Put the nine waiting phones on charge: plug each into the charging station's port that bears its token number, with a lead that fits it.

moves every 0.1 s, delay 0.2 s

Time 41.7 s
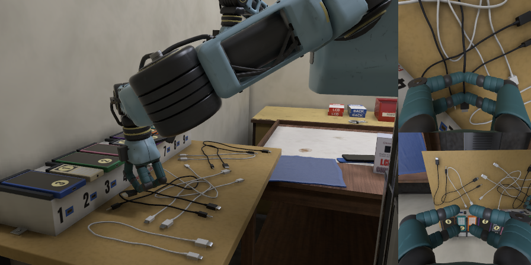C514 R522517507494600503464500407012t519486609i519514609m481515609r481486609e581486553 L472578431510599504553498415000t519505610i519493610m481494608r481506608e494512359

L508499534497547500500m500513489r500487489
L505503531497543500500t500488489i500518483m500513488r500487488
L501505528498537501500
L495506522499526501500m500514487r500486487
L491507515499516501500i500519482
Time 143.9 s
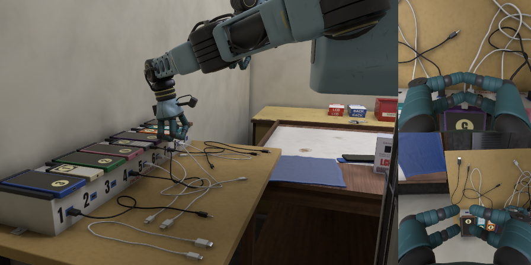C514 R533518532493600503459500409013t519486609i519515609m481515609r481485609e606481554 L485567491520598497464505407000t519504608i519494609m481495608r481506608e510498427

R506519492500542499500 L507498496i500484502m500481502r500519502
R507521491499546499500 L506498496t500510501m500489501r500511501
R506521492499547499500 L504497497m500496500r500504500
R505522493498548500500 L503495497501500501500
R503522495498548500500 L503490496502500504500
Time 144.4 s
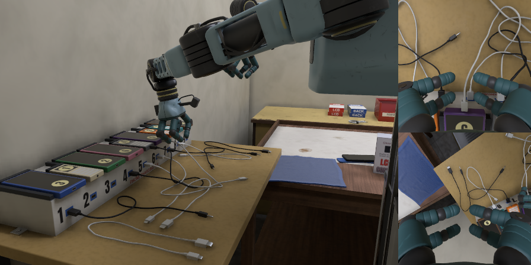C514 R534525530497600505419500442013t519486609i519515609m481515609r481485609e606482554 L486567491520598497464505407027t519521609i519478609m481477609r481524609e506500423

R503522496498549500500 L505484492503500507500t500495500i500505500m500505500r500495500e477497474
R503522497499548500500 L506478482503500508500t500495500
R504522497499548500500 L506473469502500507500t500495500
R504522498499548501500 L504467454502500506500t500495500i500505500m500505500r500496500
R504521500499549501500 L503464442501500504500m500505500r500496500
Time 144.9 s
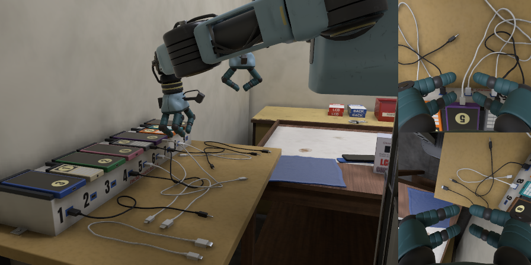C514 R536535529500600503401500510013t519486609i519515609m481515609r481485609e607484554 L487561487512599500464505407022t519519609i519481609m481480609r481520609e499499414

R505521501499549501500 L503462435500500504500t500499499i500502499m500502499r500498499
R506521502499548501500 L503462433499500503500t500496497i500507496m500506496r500493496e484486437
R506522503499548502500 L503462434499500503500t500499499i500502499m500502499r500499499e489482439
R507523504499548502500 L503462434499499503500t500496499i500505498m500505498r500496498
R508522505500548502500 L503463434499499503500t500502502i500498502m500498502r500502502
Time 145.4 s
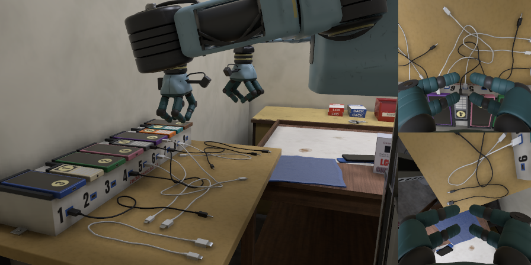C514 R537545529501600500433500574013t519486609i519515609m481515609r481485609e609485554 L488546463504600503464504407011t519514607i519487607m481486607r481514607e487495387

R509522505500548502500 L502462434499499503500t500501501r500501502
R510522505500548502500 L502462433499500503500t500502501
R511522505500548502500 L502463433498500503500
R513524505500545502500 L503464435498500503500t500500501m500500501r500500501
R515527504501539501500 L502466440498500503500
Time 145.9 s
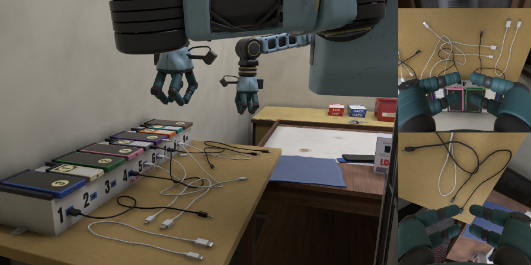C514 R541555532498600500499500600013t519486609i519515609m481515609r481485609e613484553 L488529435497600504464503407012t519514608i519486608m481485608r481515608e487488360

R516533502501528501500 L502472452499499502500
R517537501500518500500 L501480466499499501500
R516536500 L501489481
R513530500 L500495491499500500500
R508519499
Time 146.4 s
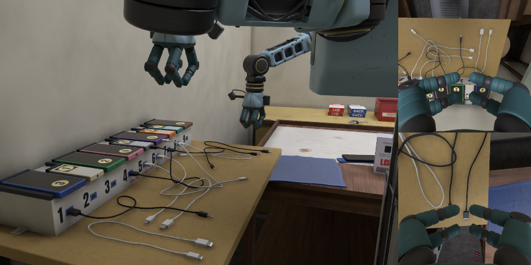C514 R547569533498600501544500590013t519486609i519515609m481515609r481485609e616484552 L489517414493600504465501406013t519514609i519486609m481486609r481515609e496483339

R504508499501500501500
R502502499
hold
hold
hold
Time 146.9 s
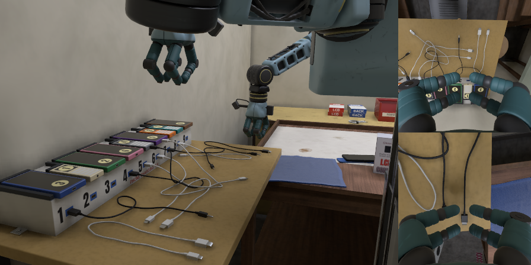C514 R549576533497600502546500589013t519486609i519515609m481515609r481485609e616485552 L488517412493600503465500406013t519514609i519486609m481486609r481515609e497482337

hold
L501500500
L501500501
hold
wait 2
R501505499
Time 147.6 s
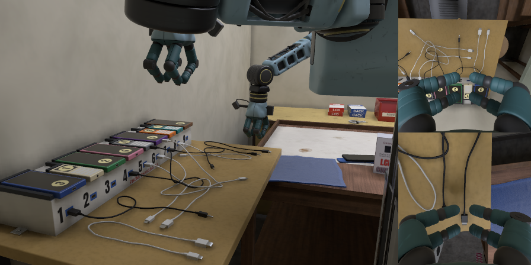C514 R549576533497600502546500589013t519486609i519515609m481515609r481485609e616485552 L488517413493600503465500406013t519514609i519486609m481486609r481515609e496482338

R501511499
R501520498
R501525498
R501525498
R501522499
R501515499
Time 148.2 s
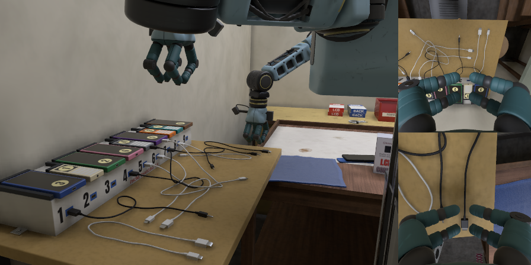C514 R549581533497600502546500589013t519486609i519515609m481515609r481485609e614488552 L488517413493600503465500406013t519514609i519486609m481486609r481515609e496482338

R501509500
R501504499
hold
R501501499m500500501r500500501
Rt500505500i500495500m500496501r500504501
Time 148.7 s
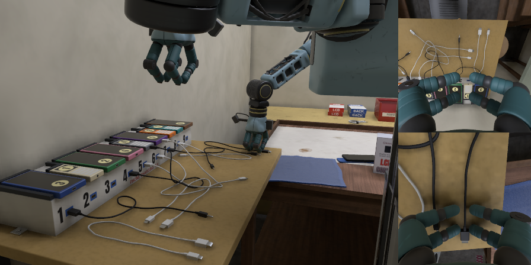C514 R549588533497600502546500589013t519486609i519515609m481515608r481486608e612491553 L488517413493600503465500406013t519514609i519486609m481486609r481515609e496482338

hold
Rt500505500i500495500m500496501r500504501
Rt500505500i500495500m500496501r500504501
Rt500505500i500495500m500496501r500504501
Rt500505500i500495500m500496501r500504501
Rt500505500i500495500m500496501r500504501
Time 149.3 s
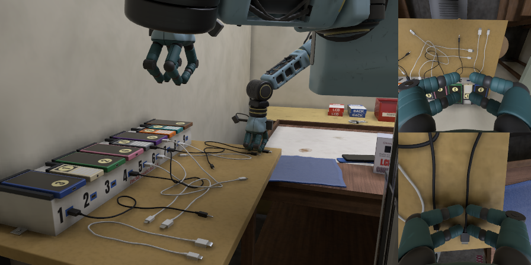C514 R549588533497600502546500589002t519491609i519509609m481510608r481490608e612491553 L488517413493600503465500406013t519514609i519486609m481486609r481515609e496482338

R501502499t500505499i500494499m500501500r500499500
Rt500505499i500494499r500499500
hold
hold
Rt500504496i500494495m500496497r500504497
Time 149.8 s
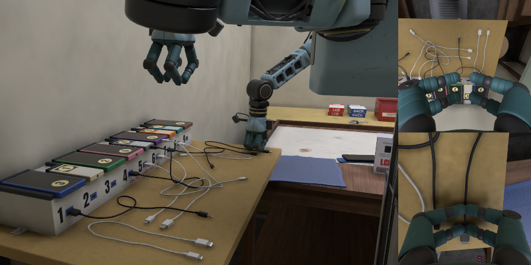C514 R549588533497600502546500589000t519495611i519507611m481508609r481492609e612491553 L488517413493600503465500406013t519514609i519486609m481486609r481515609e496482338

Rt500505496i500493495m500495497r500505497
R501501500t500504496i500494495
R501497500m500497499r500503498
R501489500
R501482499
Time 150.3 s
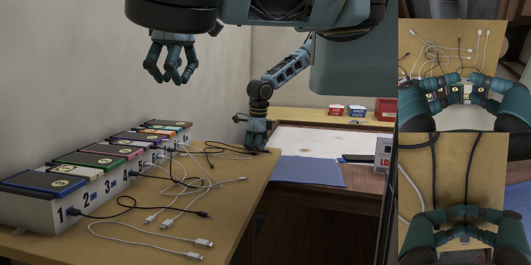C514 R549588533497600502546500589000t519496610i519507610m481506607r481494608e612491553 L488517413493600503465500406013t519514609i519486609m481486609r481515609e496482338

R501480499t500504497m500497498
R501482499t500505497i500492495r500503498
R501489499t500505496m500496497r500504497
Ri500491494
Rt500506496m500495497r500505497
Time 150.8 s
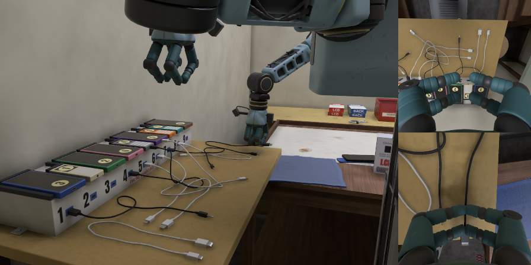C514 R550581533497600502546500589000t519496610i519507610m481506608r481494608e614488552 L488517413493600503465500406013t519514609i519486609m481486609r481515609e496482338

Rt500506495i500490493m500495496r500506496
Rm500494495 L501500499
R500499499500499500500t500507495i500489492m500493495r500507495
R500499501500494500500i500489491m500493494r500507494
R499498502500487500500t500507494i500488491m500492494r500508494
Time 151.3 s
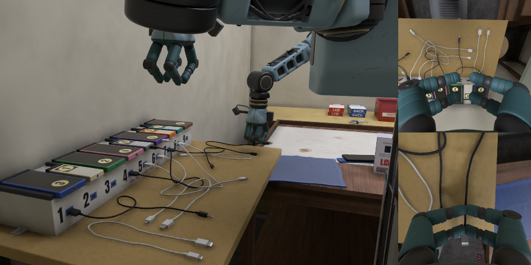C514 R550581533497600502546500589000t519496609i519507610m481506608r481494608e614488552 L488517413493600503465500406013t519514609i519486609m481486609r481515609e496482338

R499498505500476501500t500508494i500488490m500492493r500508493
R499497507500465501500i500487490m500491493r500509493
R500497508500457501500t500508493i500487489m500491492r500509492
R500497509501452501500t500509493i500486489m500490492r500510492
R501497509500451501500i500486488m500490491r500510491
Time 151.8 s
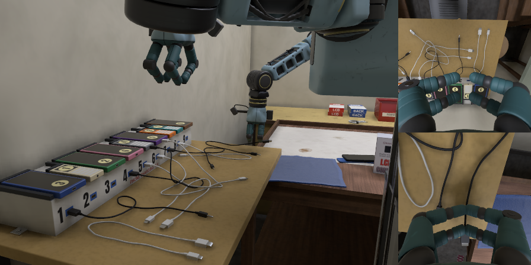C514 R549580535496600501516500599000t519496609i519507610m481506608r481494608e615487552 L488517413493600503465500406013t519514609i519486609m481486609r481515609e496482338

R501497510500450502500t500509493i500485488m500489491r500511491
R501497511500450502500t500510492i500485487m500489490r500511490
R500497511500450502500m500488490r500512490
R497497513500450501500t500510491i500484486m500488489r500512489
R494497513500450501500i500483485m500487489r500513489
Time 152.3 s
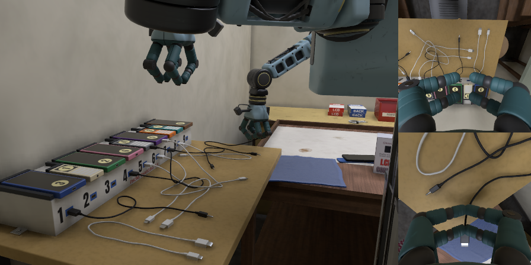C514 R549579539494600497445499584000t519497609i519506610m481506608r481495608e616485552 L488517413493600503465500406013t519514609i519486609m481486609r481515609e496482338

R491497515499450500500t500511490m500487488r500513488
R490497516499450500500i500483484
R489497517499450500500i500482483m500486487r500514487
R488497517499450501500t500512490
R484498513499451501500t500512489i500481482m500485486r500515486
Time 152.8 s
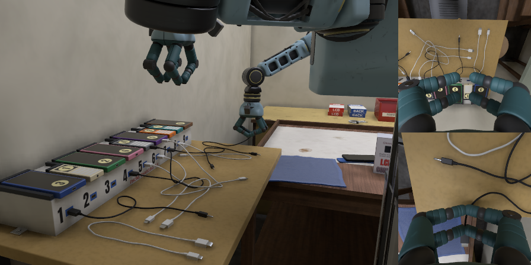C514 R545578546498600492401499517000t519497609i519506610m481506608r481495608e614487552 L488517413493600503465500406013t519514609i519486609m481486609r481515609e496482338

R478498507500452500500m500485485r500515485
R467499496500454500500i500481481m500484485r500516485e468520502
R457499486500455500500t500513488i500480480m500484484r500516484
R449500479501457500500
R445500475501458500500i500480479m500483483r500517483
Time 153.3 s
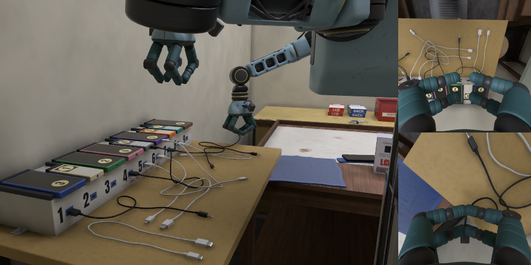C514 R536577549503600491411499454000t519497609i519506609m481506608r481495608e607492553 L488517413493600503465500406013t519514609i519486609m481486609r481515609e496482338

R445501476501461501500
R447502478500464501500
R455504485500473501500
R465506492501482501500
R477506498501491501500
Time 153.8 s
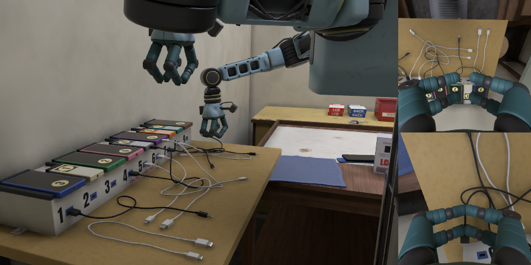C514 R513578540508600494452498412000t519497609i519506609m481506608r481495608e585503551 L488517413493600503465500406013t519514609i519486609m481486609r481515609e496482338

R487504501
R494502502
hold
hold
hold
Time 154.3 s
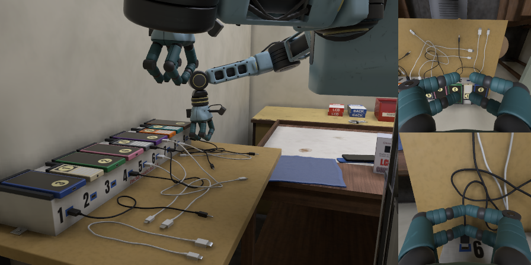C514 R504580540508600495463499407000t519497609i519506609m481506608r481495608e574506547 L488517413493600503465500406013t519514609i519486609m481486609r481515609e496482338

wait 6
R501499500
hold
hold
hold
hold
R500500500502499498500
R499500500503499497500
R498500501503499497500
R497499501
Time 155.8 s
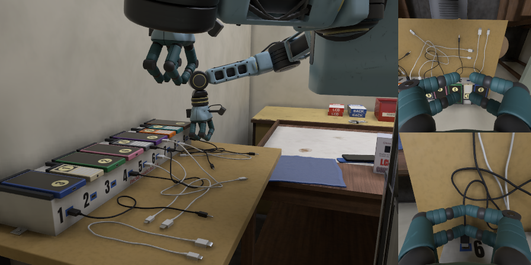C514 R504580540509600497463500407000t519497609i519506609m481506608r481495608e573506546 L488517413493600503465500406013t519514609i519486609m481486609r481515609e496482338

R497499501
R498499501
R499499501
hold
hold
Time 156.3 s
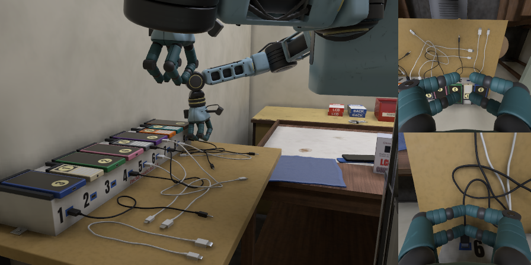C514 R503581541511599498464503407000t519497609i519506609m481506608r481495608e571506545 L488517413493600503465500406013t519514609i519486609m481486609r481515609e496482338

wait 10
R499498500500500499500
R498497500
R497497501
R496497501
R494497502
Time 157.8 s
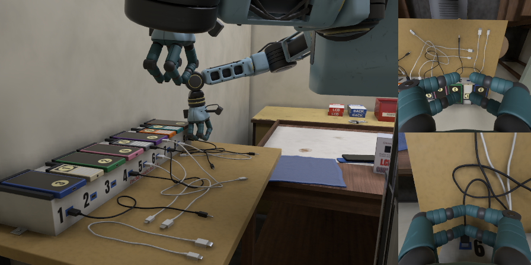C514 R503580541512599498464503407000t519497609i519506609m481506608r481495608e570506545 L488517413493600503465500406013t519514609i519486609m481486609r481515609e496482338

R492497502
R492498502
R492498502500501501500
R494499502r500517482
hold
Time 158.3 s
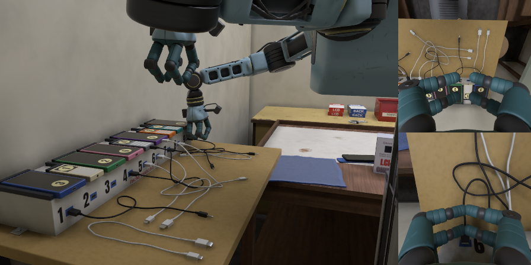C514 R502580542512599498464503407000t519497609i519506609m481506608r481495608e569506544 L489517413493600503465500406013t519514609i519486609m481486609r481515609e496482338

hold
hold
hold
hold
hold
hold
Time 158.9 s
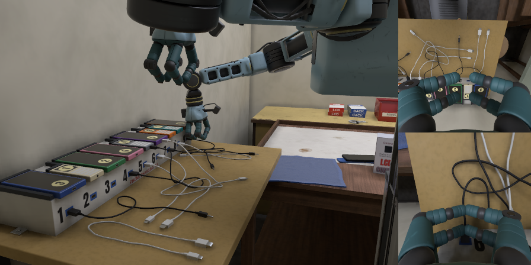C514 R501580542512599498463503407000t519497609i519506609m481506608r481495608e568507544 L489517413493600503465500406013t519514609i519486609m481486609r481515609e496482338

hold
hold
hold
hold
hold
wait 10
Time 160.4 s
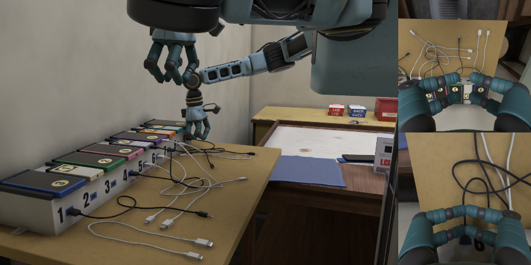C514 R501580542512599498463503407000t519497609i519506609m481506608r481495608e568507544 L489517413493600503465500406013t519514609i519486609m481486609r481515609e496482338

hold
hold
hold
hold
hold
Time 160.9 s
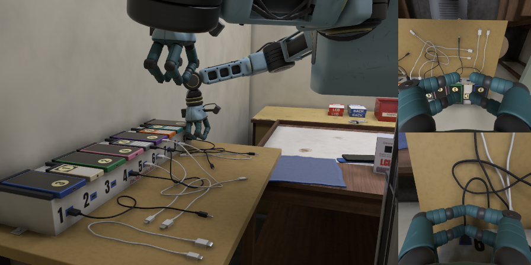C514 R501580542512599498463503407000t519497609i519506609m481506608r481495608e568507544 L489517413493600503465500406013t519514609i519486609m481486609r481515609e496482338

hold
hold
hold
hold
hold
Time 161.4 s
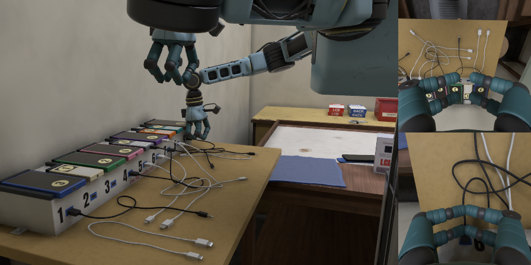C514 R501580542512599498463503407000t519497609i519506609m481506608r481495608e568507544 L489517413493600503465500406013t519514609i519486609m481486609r481515609e496482338

hold
hold
hold
hold
hold
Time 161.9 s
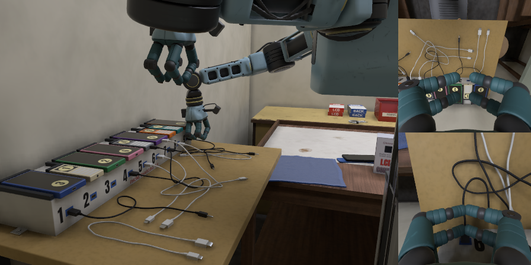C514 R501580542512599498463503407000t519497609i519506609m481506608r481495608e568507544 L489517413493600503465500406013t519514609i519486609m481486609r481515609e496482338

hold
hold
hold
hold
hold
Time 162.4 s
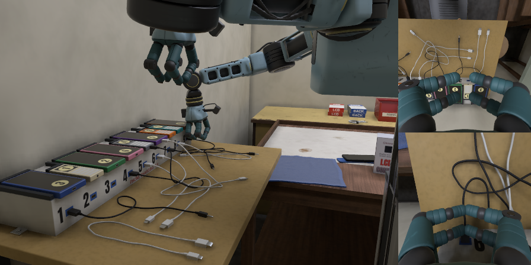C514 R501580542512599498463503407000t519497609i519506609m481506608r481495608e568507544 L489517413493600503465500406013t519514609i519486609m481486609r481515609e496482338

hold
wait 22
R497499501r500516483 L500506501500495500500
R498499501t500506493i500487487m500490489r500510489 L501513501500489499500
R500499500t500492498i500503496m500504497r500495497 L502524502500478498500
R501499500t500482501i500515500m500516501r500484501 L504534502500468498500
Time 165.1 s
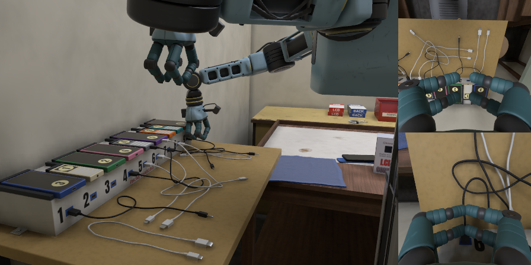C514 R501580542512599498463503407000t519497609i519506609m481506608r481495608e568507544 L489517413493600503466500406013t519514609i519486609m481486609r481515609e496482338

R502499500t500484501i500517501m500518502r500481502 L505543502500460497500
Rt500487502m500519503r500481503 L506547502500456497500
R504498499m500510501r500492501 L505548502501454497500
R504496498m500502500 L504549502501454497500
R504492498501500502500t500499500r500501500 L503549502502453498500
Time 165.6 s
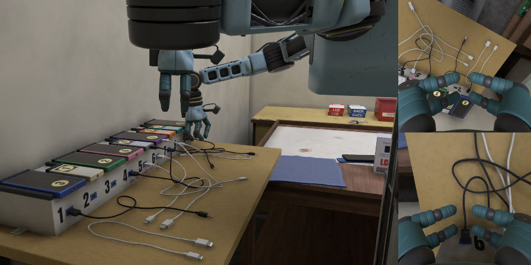C514 R501580542511599498463503407024t519480609i519520609m481521609r481479609e569506545 L490532414496600500512500401013t519514609i519486609m481486609r481515609e496488338

R505486497501500503500 L502550501503454498500
R509475496501500504500e514488511 L500549500503457499500
R514465494501500504500e519483514 L500550499503463499500e506515497
R519454488501500503500 L501550497502473499500
R521446481500500502500t500505500i500495500m500495500r500505500 L501548496502483500500
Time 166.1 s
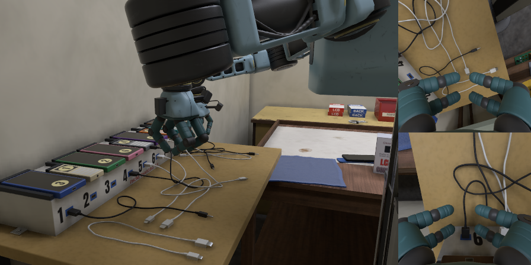C514 R503575541508600500463503407030t519477609i519523609m481524609r481476609e573504547 L490554415501600501573500431013t519514609i519486609m481486609r481515609e498496338

R522442473500500502500 L501540496
R521442466500499503500t500505500i500495500m500495500r500505500 L501530497501497501500
R521443462500499503500t500505500i500495500m500495500r500505500 L501518498
R520443460500499503500i500496500m500495500r500505500
R520443460500500503500t500503498i500495497m500496498r500505498
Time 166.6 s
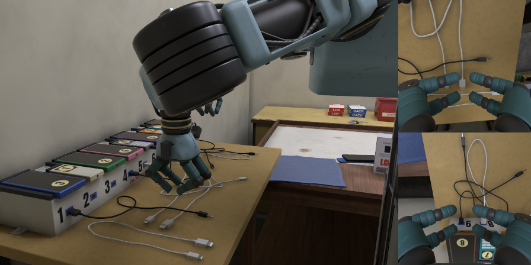C514 R511553532503600501463502407021t519482609i519519609m481519609r481481609e583496552 L491573414501600502588500452013t519514609i519486609m481486609r481515609e500502338

R520443459500500504500t500501500i500498500m500498500r500502500 L501500499
R520445461500500504500
R519449463500499503500e488484499
R515459471499499502500
R510471479499499501500
